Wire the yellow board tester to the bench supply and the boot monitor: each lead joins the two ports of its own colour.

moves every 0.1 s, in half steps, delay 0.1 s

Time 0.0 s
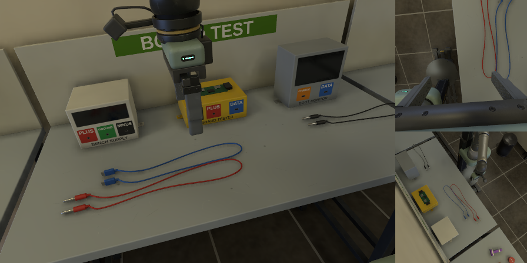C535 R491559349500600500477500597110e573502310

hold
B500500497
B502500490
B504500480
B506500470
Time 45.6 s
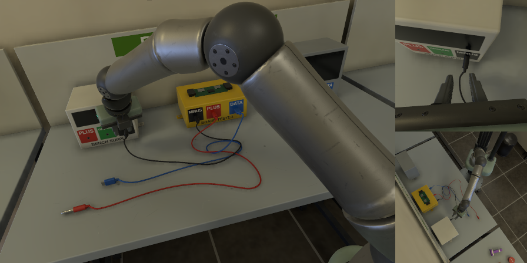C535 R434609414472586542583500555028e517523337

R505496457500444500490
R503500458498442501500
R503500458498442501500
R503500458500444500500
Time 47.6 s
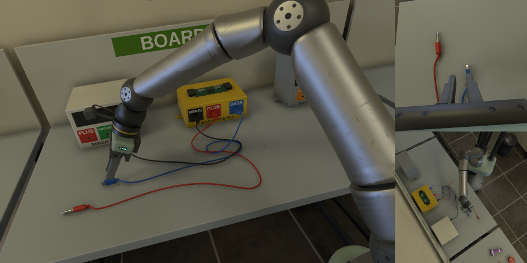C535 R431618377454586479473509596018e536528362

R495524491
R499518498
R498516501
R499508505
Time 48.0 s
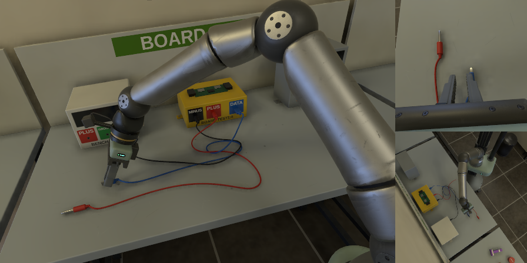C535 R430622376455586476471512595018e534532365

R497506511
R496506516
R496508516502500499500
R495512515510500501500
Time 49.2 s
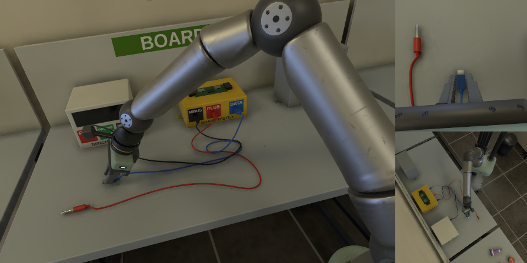C535 R428625383447584506476479595018e530525355

R499508503480502494500
R500510504473500493500
R498508501471500494500
R500504500482500497500
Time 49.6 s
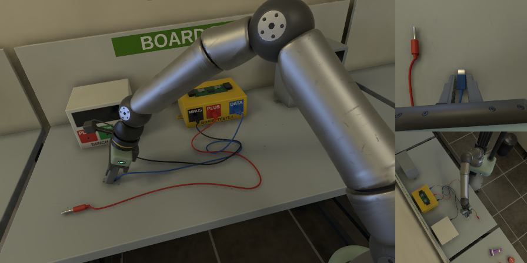C535 R427627384451587491477497597018e531532363

hold
hold
R498500501500500500482
hold
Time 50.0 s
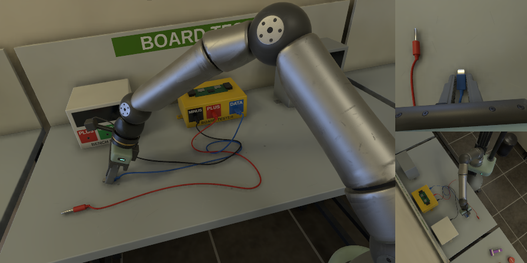C535 R427627384451586489477500597018e531532364

R500500500
hold
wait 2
R509476504
R521454508
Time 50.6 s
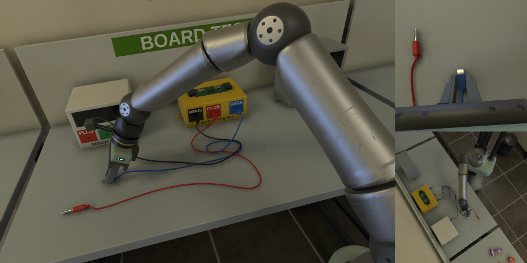C535 R427627384451587489477500597016e531532364

R543440516500504500500
R562442525500510500500
R581456530500512500500
R592474533499514498500
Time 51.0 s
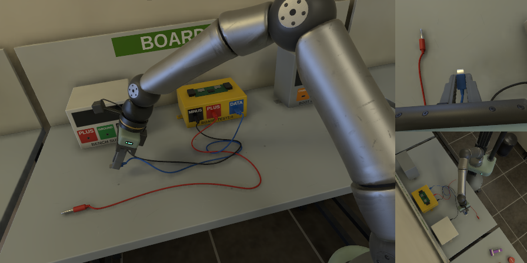C535 R439614388450586492482499598016e544522359

R599490536499516498500
R601498535500518500500
R602502537498522501500
R600500538500524500500
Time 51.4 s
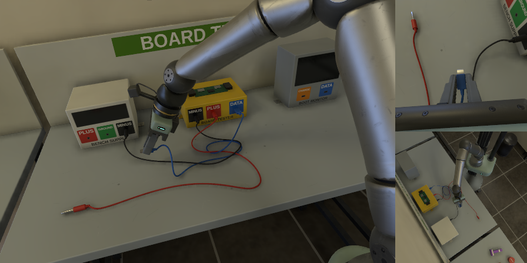C535 R458612395450587497493500600016e555517356

R600500538500524500500
R602500537499526498500
R603502538499528498500
R600502538500528500500
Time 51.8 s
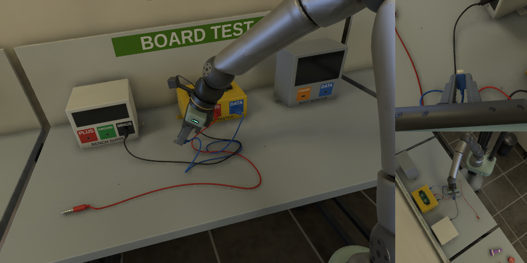C535 R483612405450586508516500599016e569510348

R600500538500530500500
R602500537500532500500
R602500537500532500500
R603500538500532500500
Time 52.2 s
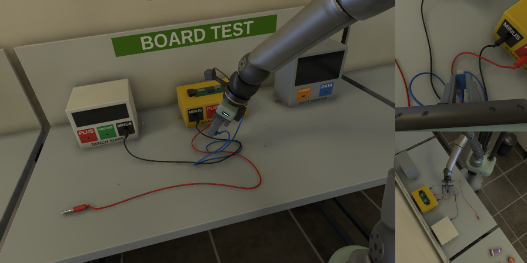C535 R503612412453586518535500593016e575508343

R602502537499532498500
R604502537499532498500
R602500537500532500500
R603500538502532499500
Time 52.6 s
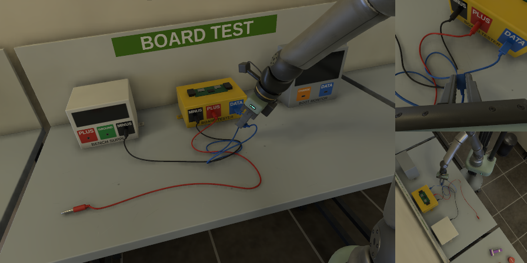C535 R526612421458586528557501582016e579506338

R603500538502532499500
R603500536500530500500
R603500536500530500500
R603502538500530500500
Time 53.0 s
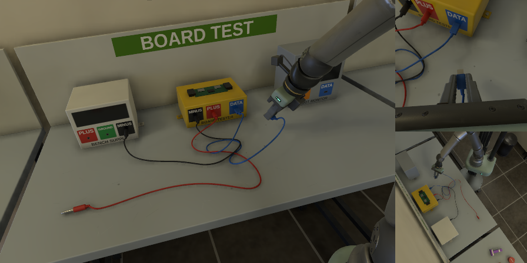C535 R552612430467586539577501564016e584506337

R604502537500528500500
R603500536500526500500e528510511
R603500536499526498500e527510514
R602500537502524499500
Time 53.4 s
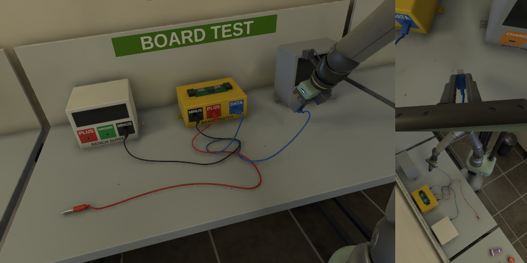C535 R575612438476586545589501546016e590508340

R602502537502522499500
R602500537500520500500
R598504541500516500500
R592508547500514500500
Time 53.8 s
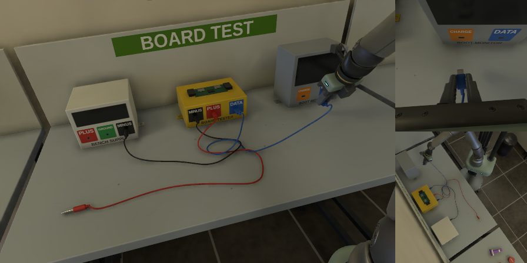C535 R595612446483586548595501532016e595511343

R566516556500512500500
R538520559502508499500
R512520551
R498518536
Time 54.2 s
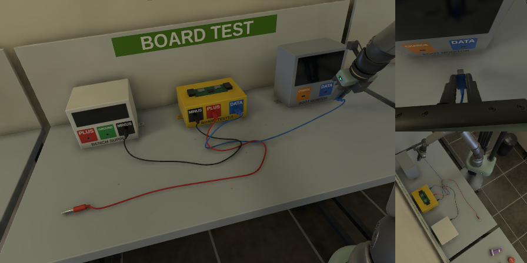C535 R610616457487586549597501524016e600519353

R495510519
hold
hold
hold
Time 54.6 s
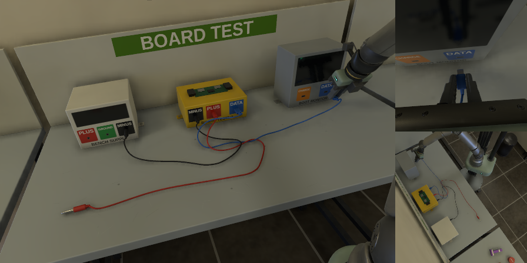C535 R610618462488586549597500524016e601522357

R498500508500502500500
R497500514
R496502516499500498500
R498500515
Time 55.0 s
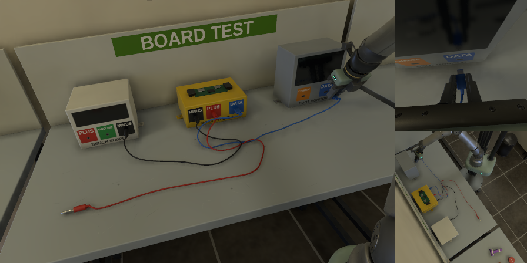C535 R609618464488586549597500523016e600523359

R499498517
R496500516
R495500515
R497500514
